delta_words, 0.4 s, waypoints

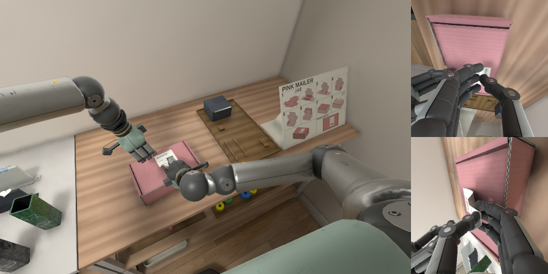R -123 592 375, -40 65 65, 35 76 -55, 0, tips 0 -7 144, 23 2 145, 0 6 147, -23 -1 145. L -213 555 409, 26 96 8, -50 7 86, 0, tips 0 8 145, 23 -2 146, 0 -6 147, -23 -3 146. Base. Head -20 48. Camera 1572, 0 75 66, 100 0 0

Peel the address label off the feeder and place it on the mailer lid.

R right 2 down 6 away 1 tipnear 2 tipright 1t500503499i500501500m500489495r500500500 L left 7 down 2 away 7 ccw 1 tipleft 1 open 1t500497499i500500500m500504499r500500501 B500500500
